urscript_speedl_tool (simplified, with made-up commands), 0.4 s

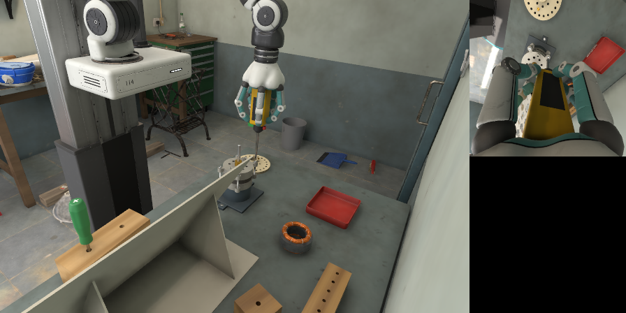R 80 306 753, -1 100 1, 45 1 -89, 40, tips 0 -32 145, 25 -8 145, 15 20 144, -16 23 146, -30 -11 145. Base. Camera 1408, 2 50 87, 100 -4 0

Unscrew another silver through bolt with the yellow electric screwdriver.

speedl(in_tool([0.003, 0.001, 0.032, 0.00, 0.00, 0.00]), a=5)
rq_move(214)
set_thumb([0.000, 0.000, 0.000])
set_index([0.000, 0.000, 0.000])
set_middle([0.000, 0.000, 0.000])
set_ring([0.000, 0.000, 0.000])
set_little([0.000, 0.000, 0.000])
set_base([0.000, 0.000, 0.000])
